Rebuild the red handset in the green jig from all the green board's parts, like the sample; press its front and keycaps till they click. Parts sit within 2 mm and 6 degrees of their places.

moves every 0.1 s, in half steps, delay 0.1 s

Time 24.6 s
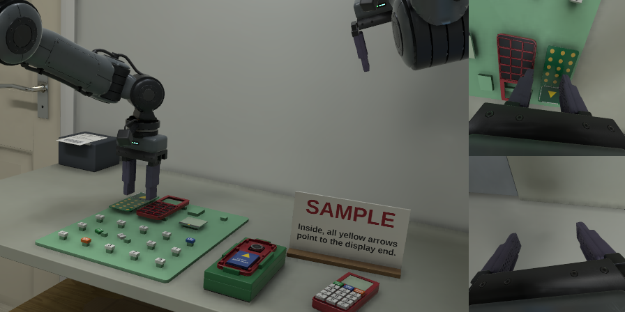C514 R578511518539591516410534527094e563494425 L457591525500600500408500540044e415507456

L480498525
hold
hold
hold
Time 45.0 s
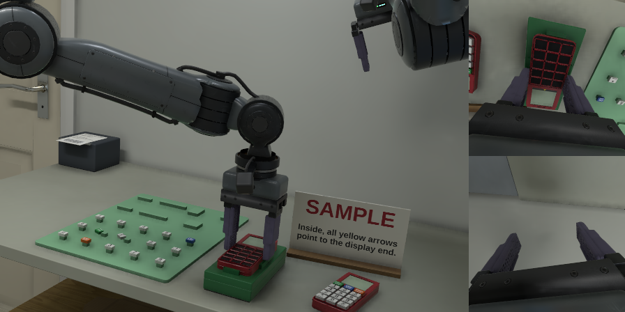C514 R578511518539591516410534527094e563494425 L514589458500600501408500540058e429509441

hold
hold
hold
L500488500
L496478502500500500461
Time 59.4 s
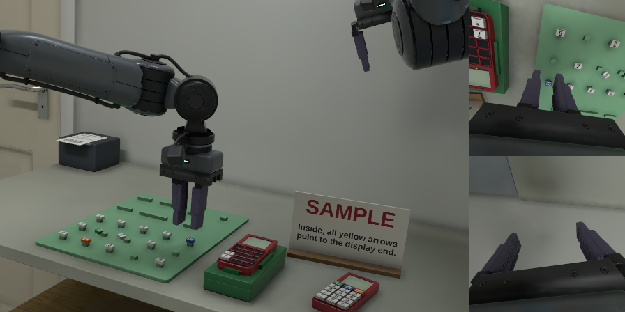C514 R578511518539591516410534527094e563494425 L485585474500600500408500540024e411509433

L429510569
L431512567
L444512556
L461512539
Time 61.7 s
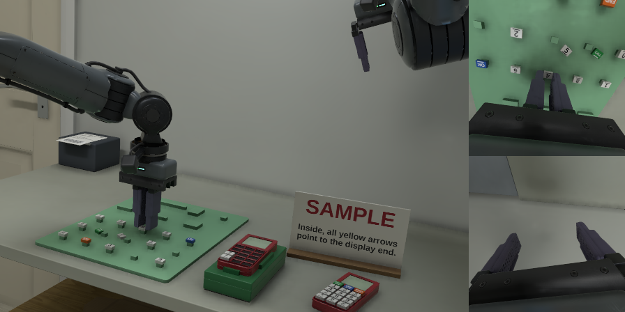C514 R578511518539591516410534527094e563494425 L466595493500600500408500540014e406508438

L500494500
L500480500500500500494
L511472491
L528472476
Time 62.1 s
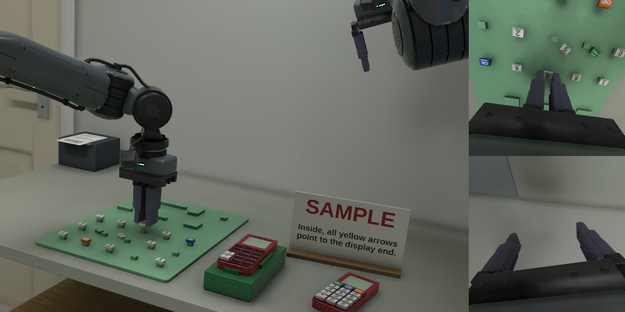C514 R578511518539591516410534527094e563494425 L466592493500600500408500540014e406508437

L547474459
L562474446
L572476439
L575478435
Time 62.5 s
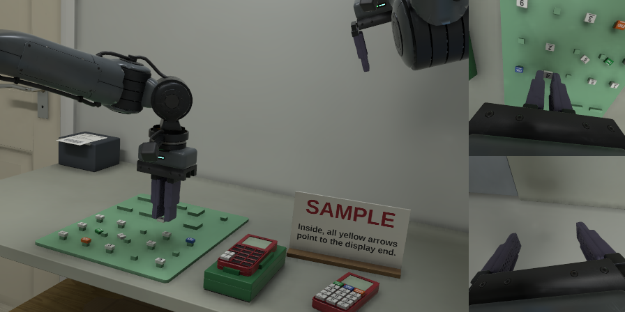C514 R578511518539591516410534527094e563494425 L477586483500600500408500540014e409509433

L573482435
L575486435
L577488435
L577490435
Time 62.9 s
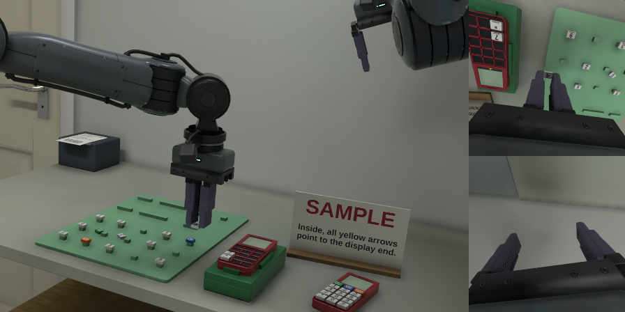C514 R578511518539591516410534527094e563494425 L494583469499600500408499540014e413510433

L566494442
L551498455
L532506472
L513518487
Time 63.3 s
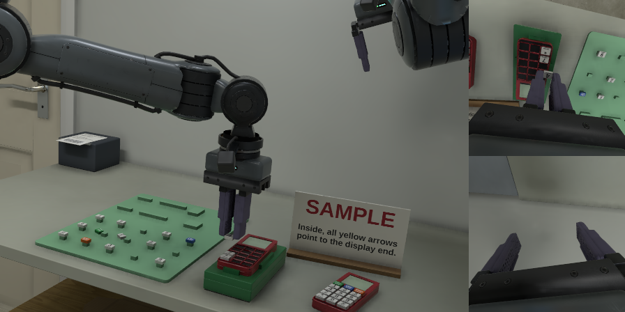C514 R578511518539591516410534527094e563494425 L507582457499600500408499540014e421510436

L502520496
L498512500
hold
hold
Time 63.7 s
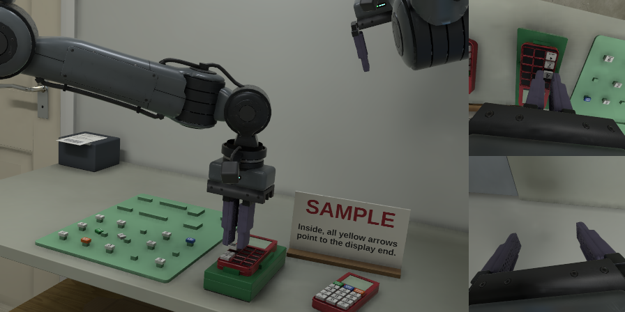C514 R578511518539591516410534527094e563494425 L508585456500600500408500540014e423510437

hold
L500504502
L500510502
L502512500
L502512500e501500512
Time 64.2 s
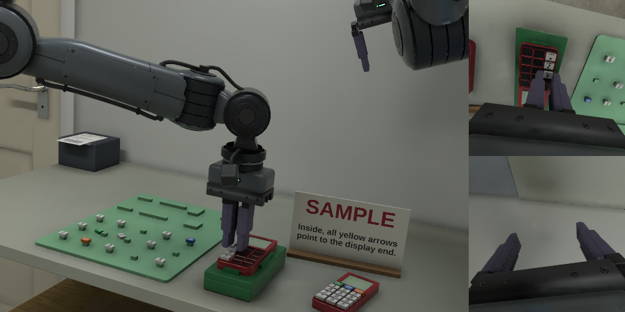C514 R578511518539591516410534527094e563494425 L508586456500600500408500540014e423510437

L500510500500500498500e499500512
L500512500
hold
hold
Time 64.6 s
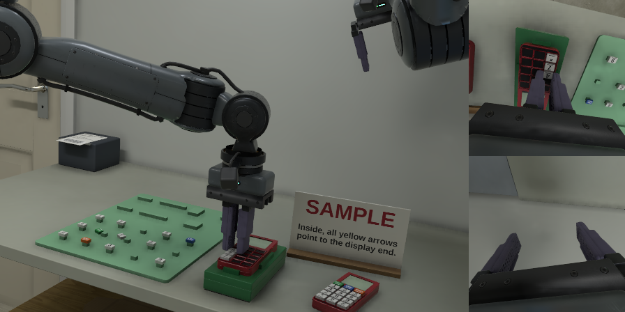C514 R578511518539591516410534527094e563494425 L508587456500600500408500540014e423510438

L500504500
L500500500502500500510
L500500500500500500505
hold
hold
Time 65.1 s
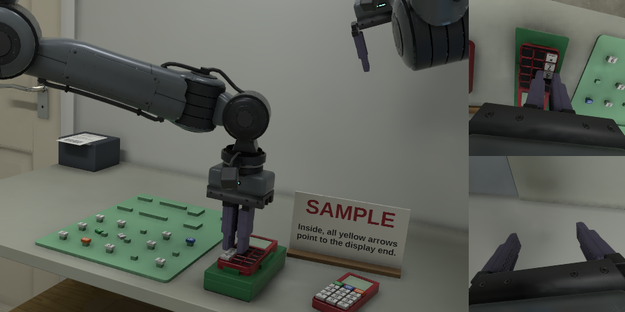C514 R578511518539591516410534527094e563494425 L508587456500600500408500540014e423510439

hold
hold
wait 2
L500488500
L496478502502500500505
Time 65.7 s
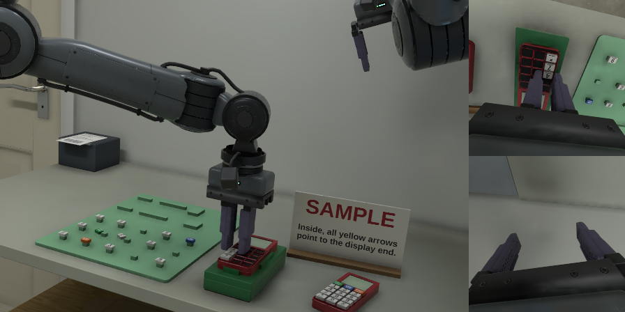C514 R578511518539591516410534527094e563494425 L508587456500600500408500540019e423510438

L477484514
L456494531500500500500
L435498546
L424500555
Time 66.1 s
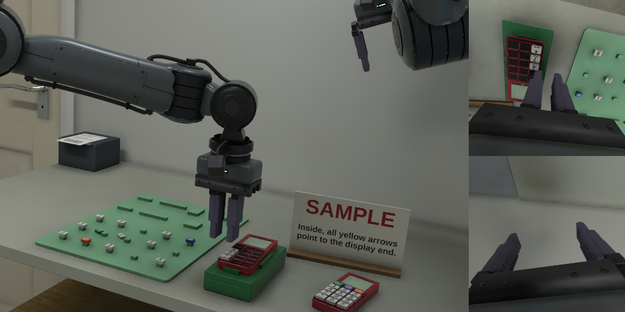C514 R578511518539591516410534527094e563494425 L501584461500600500408500540023e419510437

L418502559
L418504559
L418504559
L418504559
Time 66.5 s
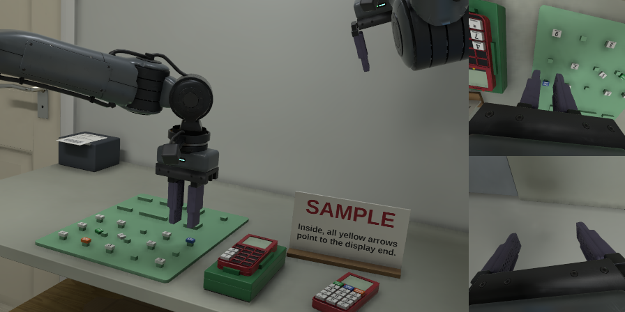C514 R578511518539591516410534527094e563494425 L483584474500600500408500540024e409509432

L420504559
L420506559
L418506559e490498501
L418508559
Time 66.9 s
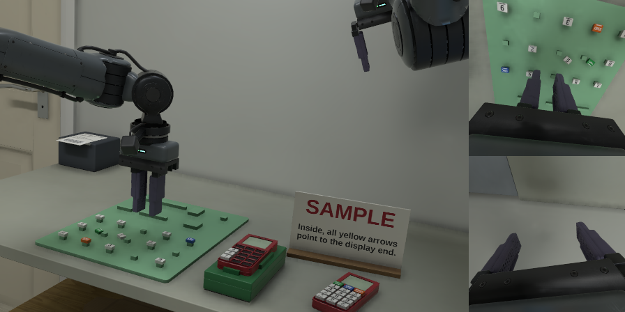C514 R578511518539591516410534527094e563494425 L465585487501600500408501540024e405508428

L418508561
L422508557
L437508546
L454510533
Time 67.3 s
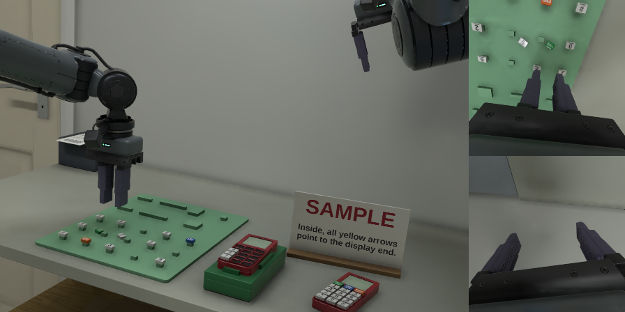C514 R578511518539591516410534527094e563494425 L448587500501600500408500540024e404508430

L477516518
L491522507
L500516500
L500504498500498500500
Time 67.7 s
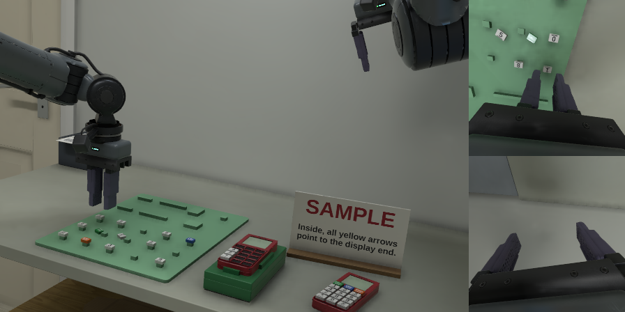C514 R578511518539591516410534527094e563494425 L443591503500600500408500540024e402508434

L500500500
hold
L500502500
L500512500
L500520500
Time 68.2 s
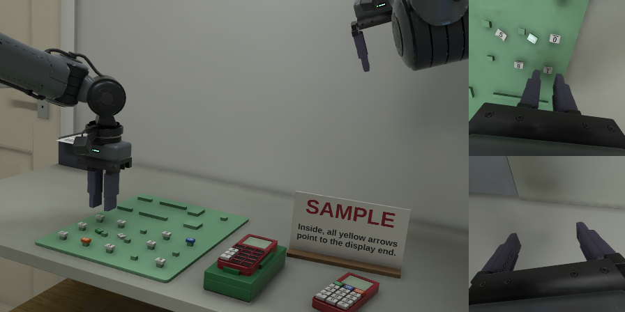C514 R578511518539591516410534527094e563494425 L443591503500600500408500539024e401507434

L500520500
L500514500500502500500
hold
hold
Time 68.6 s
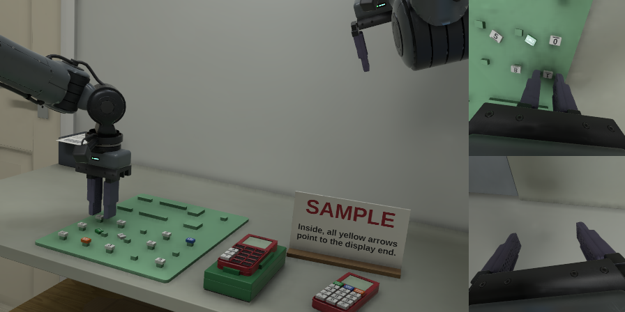C514 R578511518539591516410534527094e563494425 L443595503500600500408500539024e400507436

L500500500500500500485
hold
hold
hold
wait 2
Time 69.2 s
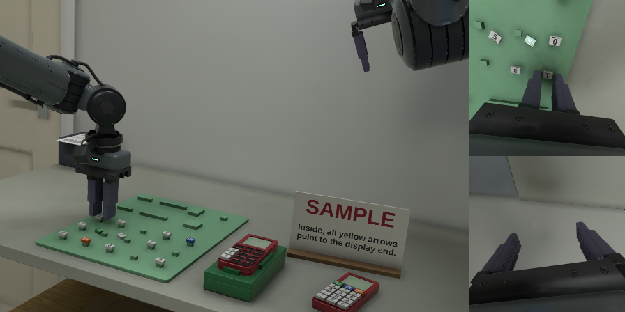C514 R578511518539591516410534527094e563494425 L443595503500600500408500540015e400507436

L500498500
L500486500500500500494
L504474498
L521474485
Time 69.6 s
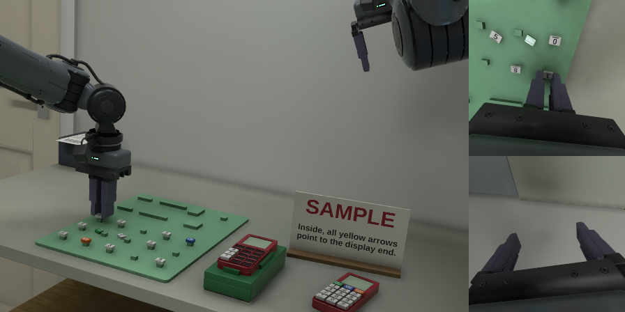C514 R578511518539591516410534527094e563494425 L443594503500600500408500540014e400507436

L544478471
L565480456
L578480451
L582482447
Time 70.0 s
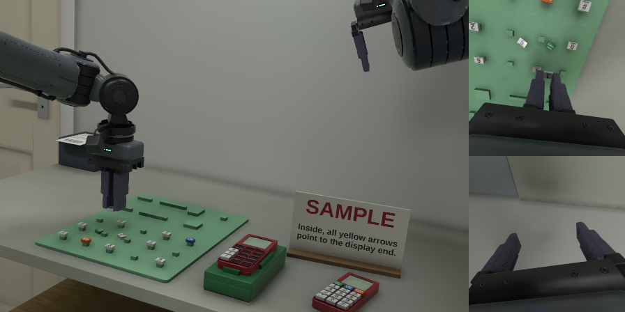C514 R578511518539591516410534527094e563494425 L452589497500600500408500540014e404508431

L584484446
L584484444
L584486446
L584488446
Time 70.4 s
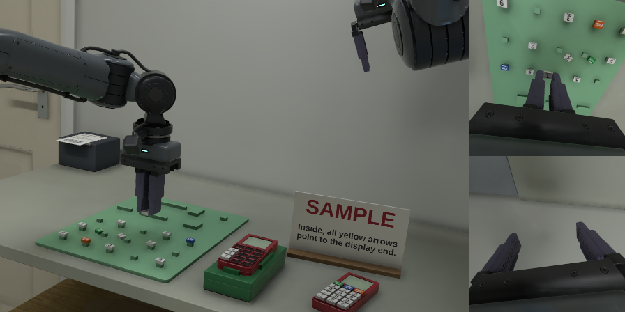C514 R578511518539591516410534527094e563494425 L470585485500600500408500540014e407509429

L586490446
L584492446
L584492446
L586494444
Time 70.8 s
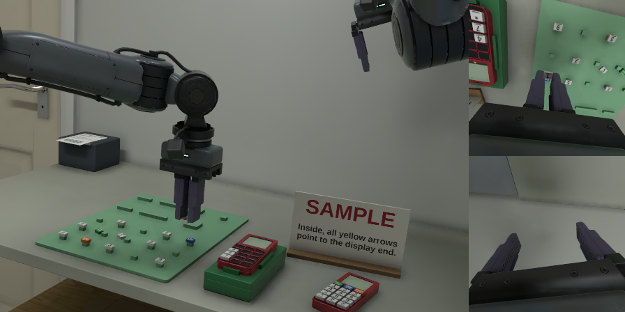C514 R578511518539591516410534527094e563494425 L489582473500600500408500540014e412510432

L582496445500502500500
L567498456
L548502469
L525512484
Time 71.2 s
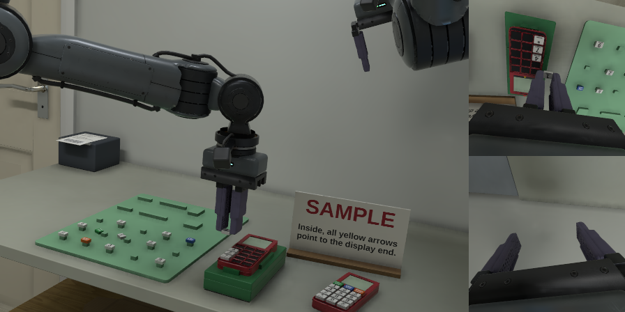C514 R578511518539591516410534527094e563494425 L506582462499600500409499541014e422510436

L506522494
L500516502
L500506500
hold
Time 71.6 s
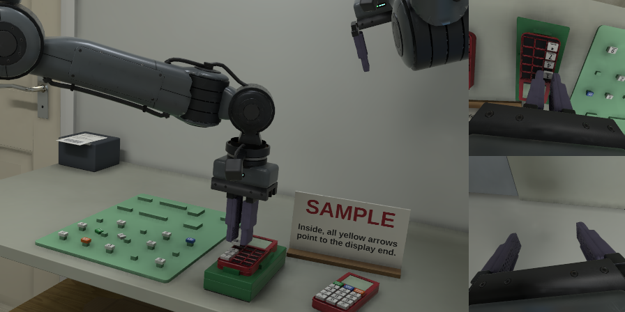C514 R578511518539591516410534527094e563494425 L509585460500600500409500541014e425510438

hold
L500504500
L500510500
L500512500
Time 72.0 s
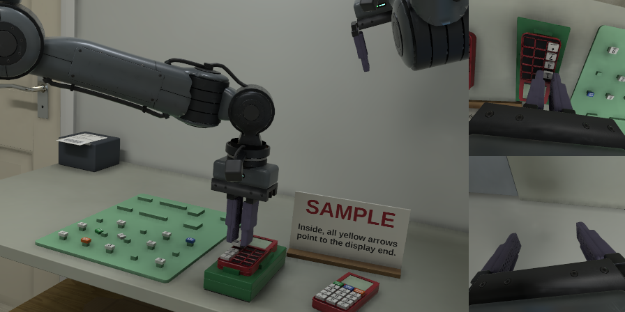C514 R578511518539591516410534527094e563494425 L509585460500600500409500541014e425510438

L500512500e501498512
L500510500
L500510500
L498512500
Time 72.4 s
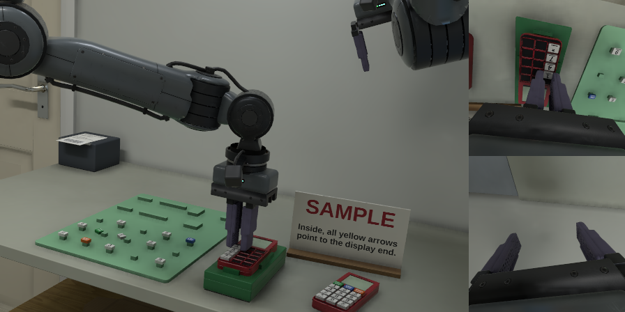C514 R578511518539591516410534527094e563494425 L510587460500600500409500541014e426510440

L500508500
L500504500
L500500500502498500510
L500500500500500500505
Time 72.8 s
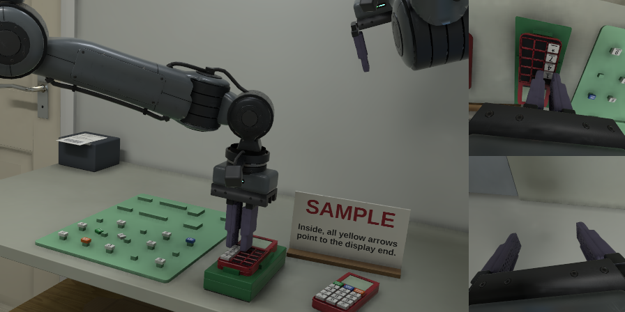C514 R578511518539591516410534527094e563494425 L509587460500600500408500540014e426510440

L500500500500500498500
hold
hold
hold
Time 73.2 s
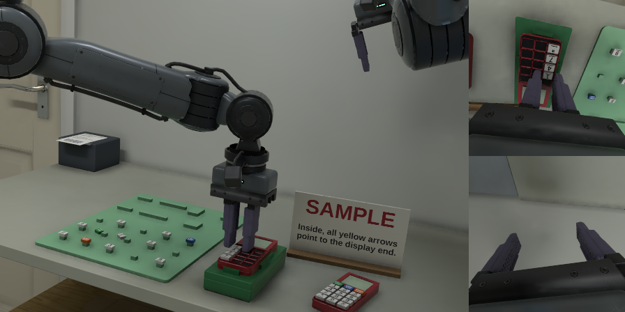C514 R578511518539591516410534527094e563494425 L509587459500600500408500540019e425510440

hold
hold
L500488500
L496478502500498500500
L475484510500488500500
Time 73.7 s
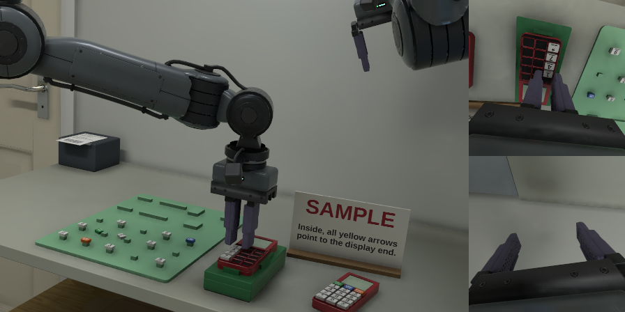C514 R578511518539591516410534527094e563494425 L509585460500600500408500540019e425510439

L448494521500474502500
L424500533500460502500
L411502538500452500500
L405504542500450500500
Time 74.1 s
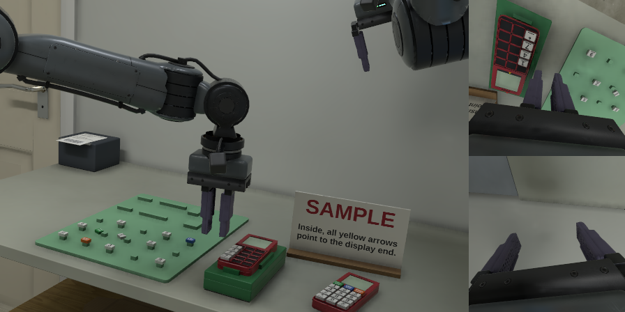C514 R578511518539591516410534527094e563494425 L497584465500600500402500517019e417510435

L405506542500450500500
L407508542500448500500
L405508542500448500500
L405510542502450500500
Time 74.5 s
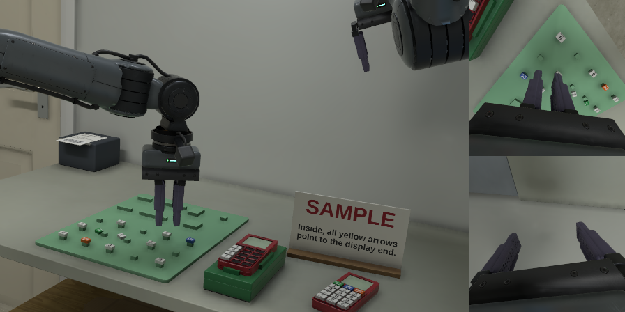C514 R578511518539591516410534527094e563494425 L476585475500600500402500478019e406508424

L405512542502450502500
L409512542500450502500e502494466
L413512540500452500500e512496471
L426514531500460500500
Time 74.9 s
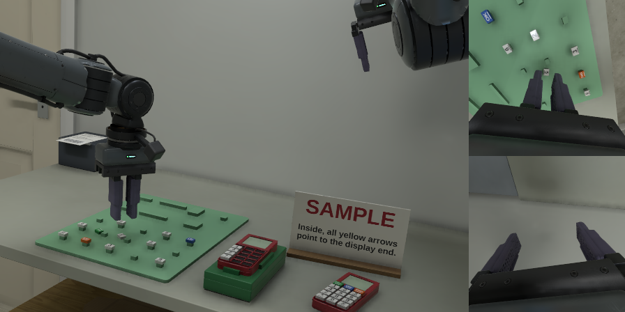C514 R578511518539591516410534527094e563494425 L455588484500600500418500443019e405506415

L446514522502470500500
L473520512502484502500
L492522503
L500514502
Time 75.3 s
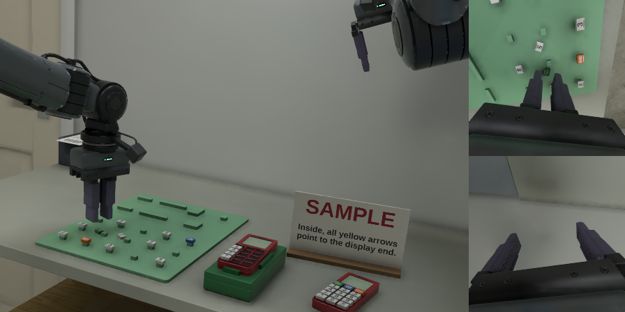C514 R578511518539591516410534527094e563494425 L445592488500600500430500428019e407506412

L500504500
L500500500
hold
L500502500
L500512500
